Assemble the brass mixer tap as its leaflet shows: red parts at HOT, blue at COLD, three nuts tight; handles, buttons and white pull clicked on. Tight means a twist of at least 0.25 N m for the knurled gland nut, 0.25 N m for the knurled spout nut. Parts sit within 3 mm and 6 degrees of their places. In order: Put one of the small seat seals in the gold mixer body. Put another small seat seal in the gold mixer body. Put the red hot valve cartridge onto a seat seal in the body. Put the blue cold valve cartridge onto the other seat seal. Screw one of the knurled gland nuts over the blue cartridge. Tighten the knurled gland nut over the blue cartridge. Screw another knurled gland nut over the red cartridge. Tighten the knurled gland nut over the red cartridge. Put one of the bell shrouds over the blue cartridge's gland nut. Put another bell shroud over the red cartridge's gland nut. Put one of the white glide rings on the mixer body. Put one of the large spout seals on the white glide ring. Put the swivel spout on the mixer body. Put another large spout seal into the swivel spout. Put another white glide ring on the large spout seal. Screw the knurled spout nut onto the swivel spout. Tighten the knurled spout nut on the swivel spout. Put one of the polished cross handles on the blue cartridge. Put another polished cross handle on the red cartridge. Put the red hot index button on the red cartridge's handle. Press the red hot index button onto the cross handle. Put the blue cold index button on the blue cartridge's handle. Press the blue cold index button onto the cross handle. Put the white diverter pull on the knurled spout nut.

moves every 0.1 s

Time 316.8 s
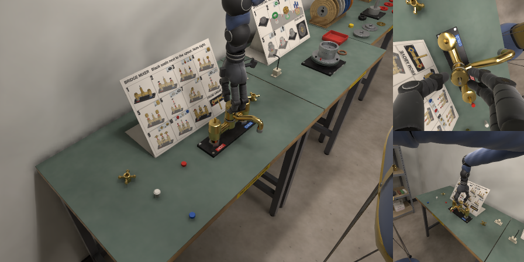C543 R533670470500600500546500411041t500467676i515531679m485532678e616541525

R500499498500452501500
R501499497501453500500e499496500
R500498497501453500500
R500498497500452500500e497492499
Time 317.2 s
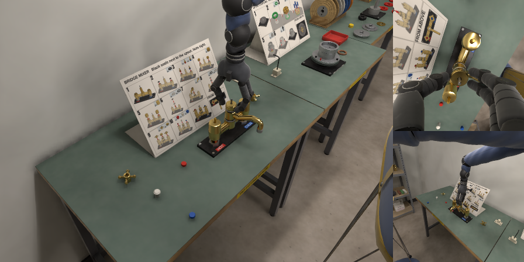C543 R533670470500600500594500465041t500467676i515531679m485532678e615539524

R500498498500452500500
R501498498500453501500
R501499497500453501500
R501498497500453500500e497493499
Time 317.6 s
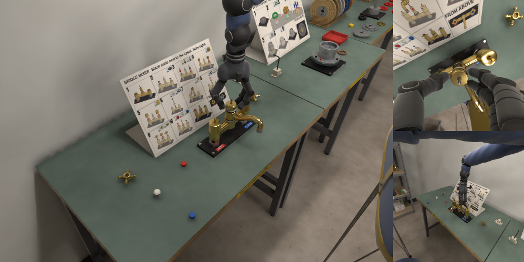C543 R533670469500600500593500536041t500467676i515531679m485532678e614537524

R501499498501453500500
R501499498501453500500
R502499497500453500500e501496500
R502498498500453500500
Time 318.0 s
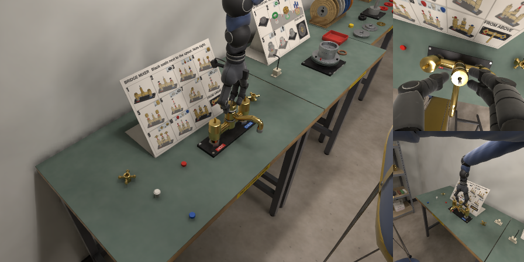C543 R534670469500600500554500584041t500467676i515531679m485532678e613533523

R501498499500452501500e500494499
R501498499500455500500
R501498499500460500500
R501498499500473500500
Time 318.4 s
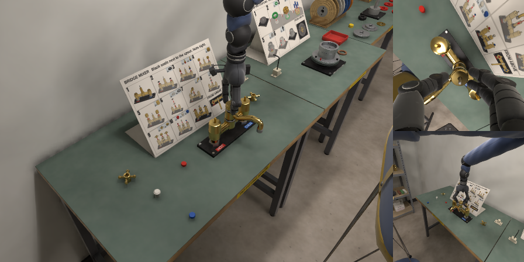C543 R534670469500600500481500598041t500467676i515531679m485532678e612531523

R501499499500488500500
hold
hold
Ri500498499
Rt500504500i500494499m500496500
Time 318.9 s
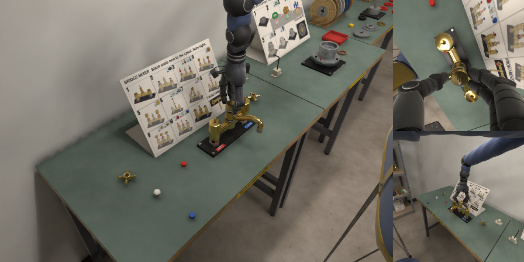C543 R534670469500600500470500596041t500467676i515531678m485532678e612531523

hold
R500498498500501500500t500504500m500496500
Rt500504500i500501500m500496500
R501499498501502500500t500500501i500499500m500500501
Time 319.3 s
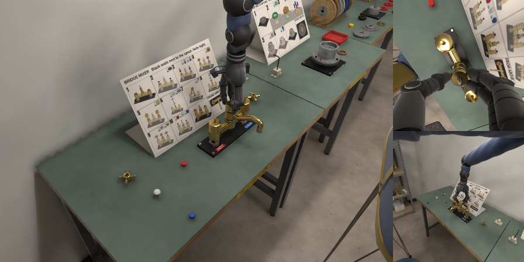C543 R534670469500600500471500596033t500472676i515527678m485528678e612531523

R501499498501506500500t500505498i500495499m500496499
R500498499500517500500t500510496i500490497m500492497e503502501
R500498499500528500500t500508497i500493498m500494498
R500498498500537500500t500509497i500493498m500494498
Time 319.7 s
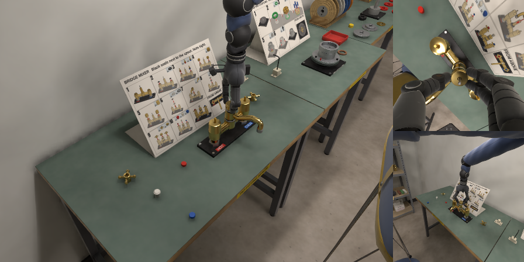C543 R534670469500600500496500600031t500473676i515526678m485526677e612531523

R500498498500544500500t500512497i500491498m500492498e505507502
R500498499500547500500t500514495i500489497m500490497
R500498499500547500500t500516494i500487496m500489496e503505501
R499498499500547500500t500517494i500486496m500488497
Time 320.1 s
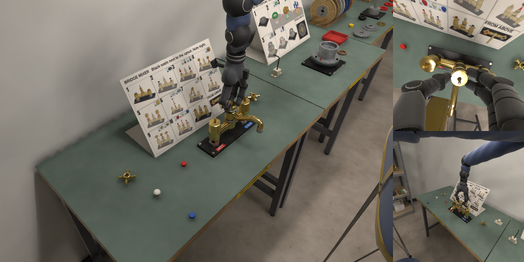C543 R534670469500600500560500580030t500473676i515526678m485526677e613534523

R499498499500547500500t500518494m500487497
R500498499500547500500t500517494
R500498500500546500500m500488496e504505501
R500498500500547500500t500515495i500487497m500489497
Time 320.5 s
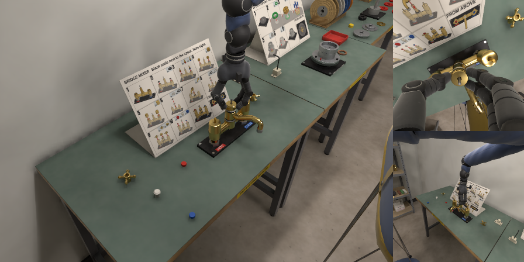C543 R533670470500600500598500521029t500474676i515526678m485526678e614537524

R500498500500547500500i500488497
R500498500500547500500t500514496m500490497e506506502
R501498500500547500500
R501498500500547500500t500513496i500489497
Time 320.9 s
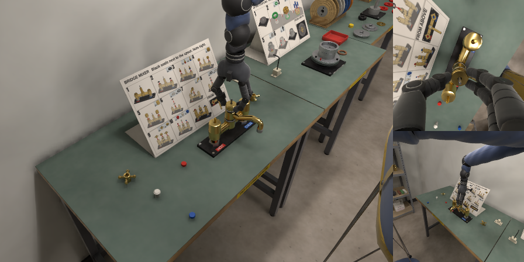C543 R533670470500600500588500452030t500474676i515526678m485526678e615539524

R501498500500547500500t500512496m500491497e506507501
R501498500500547500500t500511496i500490497m500492497
R501498500500547500500m500492498
R501499500500547500500i500490497e504504500
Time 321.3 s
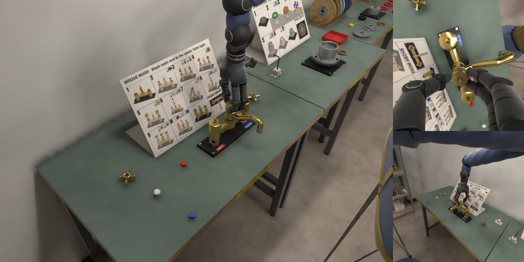C543 R534670470500600500534500406030t500474676i515526678m485526678e617543525

R501498499500546500500
R501498499500547500500
R502498499500547500500e504507501
R501498499500547499500
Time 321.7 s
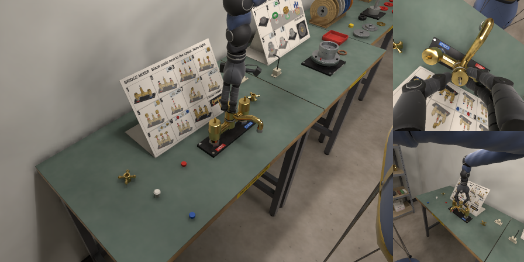C543 R534670470500600500464500407030t500474676i515526678m485527678e618544525

R501498499500547499500e503504501
R501499499500547500500
R501498499500547500500
R501498499500547500500
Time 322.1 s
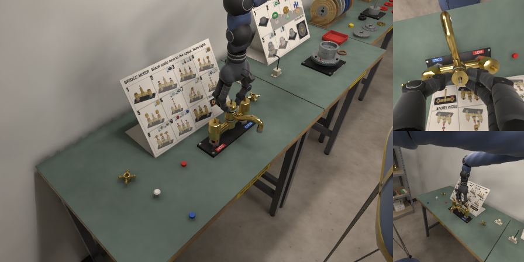C543 R534670470500600500412500453030t500474676i515527678m485526678e620547525

R501499498500547500500e502504500
R501498498500547500500
R501498498500544499500e501504500
R501498499500538499500
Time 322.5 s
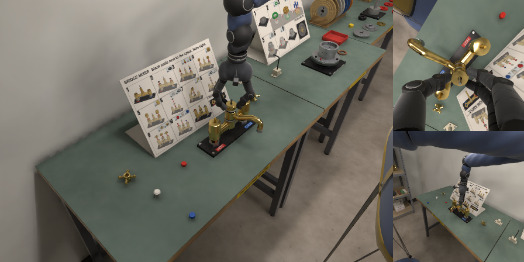C543 R534670470500600500402500521030t500474676i515526678m485526678e620549525

R501498499500527500500
R501498499500513500500
hold
hold
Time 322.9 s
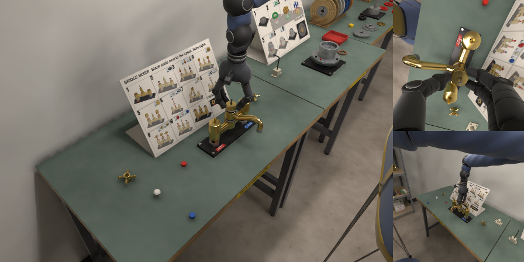C543 R534670469500600500411500545030t500474676i515526678m485526678e620550525

Rt500509497i500491497m500493498
R501498500501498500500t500503499i500496499m500497499
R501498500501494500500t500499500i500501500m500501500e500498500
R501498499500488500500t500498500i500502500m500502500
R501499499500476500500t500497500i500503500m500504500
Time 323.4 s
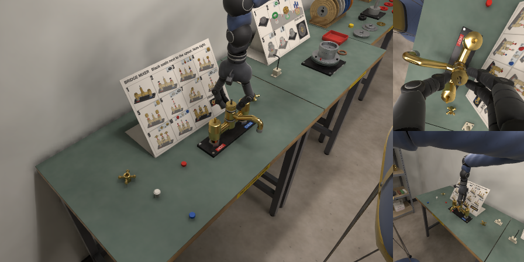C543 R534670470500600500408500540032t500472676i515527678m485527678e620549525

R501499500500464500500t500496500i500504500m500504500e500495500
R500498499500457500500t500497500
R499498499501454500500m500502500
R500499498501453500500
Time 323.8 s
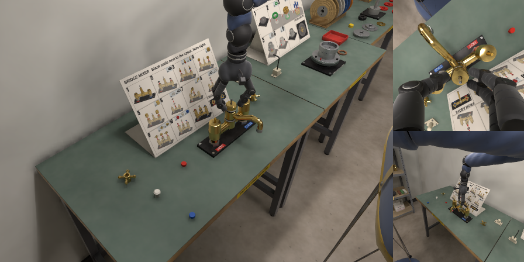C543 R534670470500600500403500476040t500468676i515532678m485531678e620547525

R500498499500452500500t500499500m500501500e500494500
R500498499500452500500
R499498499500453500500
R500499499500453500500e499496500
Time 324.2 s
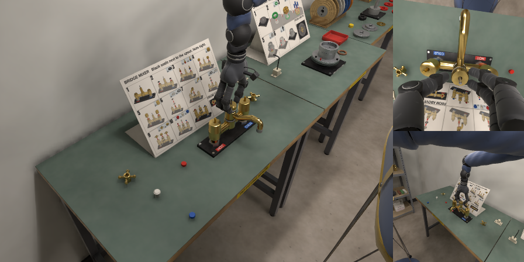C543 R534670470500600500443500418042t500467676i515532678m485531678e619545525

R499499499501453501500
R499498499501453501500e500496500
R500499498500453500500
R499498498500452500500e499494500
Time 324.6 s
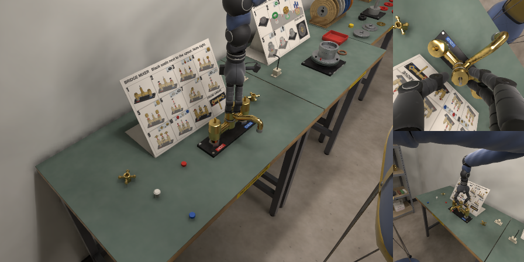C543 R534670470500600500512500401042t500467676i515532678m485532678e618543525

R499498498501452500500
R500498498501453500500
R500499497500453500500e499494500
R500498497500453500500
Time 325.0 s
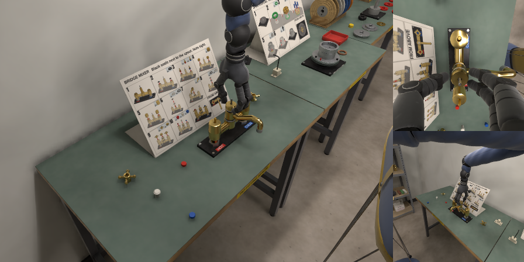C543 R533670470500600500575500434042t500467676i515532678m485532678e616540524

R500498497500453501500
R500499497500452501500e501497500
R500498498501452500500
R500498498501453500500e497495499
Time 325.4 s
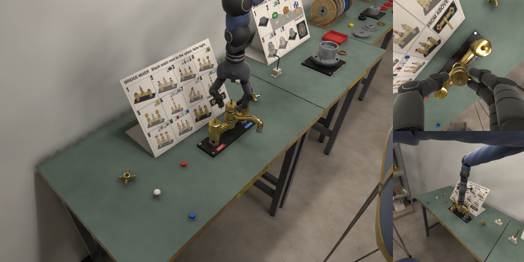C543 R533670470500600500600500500042t500467676i515532678m485532678e614538524

R501499497500453500500
R502498497500453500500e501496500
R502498498500453500500e500493500
R501499498500453500500
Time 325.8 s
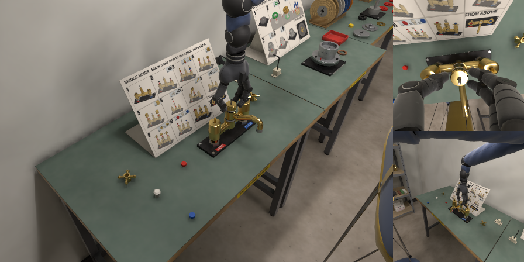C543 R534670469500600500581500559042t500467676i515532678m485532678e613535524

R501499498500453501500e501494500
R502499498500453501500
R501498498500453500500
R501498498501455500500
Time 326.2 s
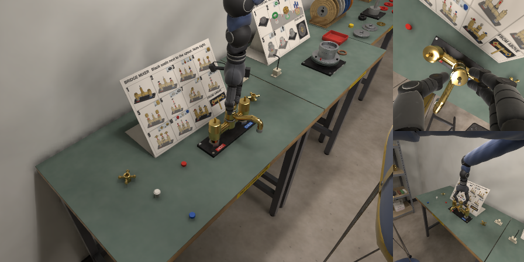C543 R534670469500600500522500598042t500467676i515532678m485532678e612532523

R501498499501460500500e500493500
R501499499500472500500
R500498499500488500500
R501498499
